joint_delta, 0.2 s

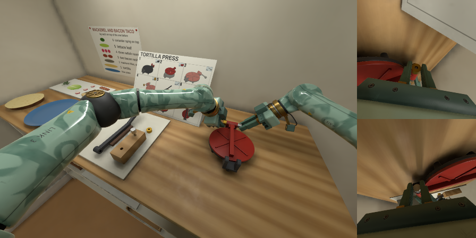R joints 90 38 -72 64 140 -91 -33, 640 -182 40, 2 65 -76, -99 13 9, 18. L joints 101 8 -94 72 93 -52 -23, 650 -97 43, 40 -53 -75, 84 -11 52, 24. Torso joints 222. Base. Head 11 40. Camera 202 16 405, 76 15 -64, 19 -98 0

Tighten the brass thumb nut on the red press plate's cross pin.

R515471483439555447526510 L498509493523450524517510 B500500500 E499500
